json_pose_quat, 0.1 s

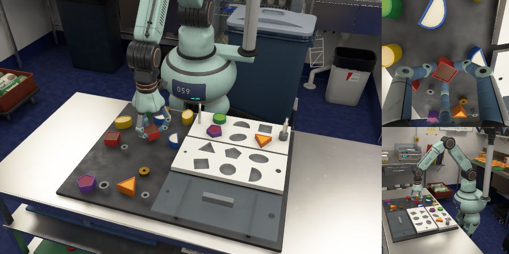R 491 1 57, -1 0 -100, 64 77 -1, 40, tips 0 -27 145, 26 13 146, -26 13 146. Base. Camera 1255 361 711, -76 -23 -61, -29 96 0
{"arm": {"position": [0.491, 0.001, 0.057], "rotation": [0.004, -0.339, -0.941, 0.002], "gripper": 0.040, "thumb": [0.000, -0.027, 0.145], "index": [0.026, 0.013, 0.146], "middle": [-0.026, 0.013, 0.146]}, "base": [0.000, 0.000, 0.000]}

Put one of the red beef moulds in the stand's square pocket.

{"arm": {"position": [0.482, 0.022, 0.097], "rotation": [0.004, -0.313, -0.950, 0.002], "gripper": 0.025, "thumb": [0.000, -0.019, 0.142], "index": [0.011, 0.007, 0.141], "middle": [-0.011, 0.007, 0.141]}}
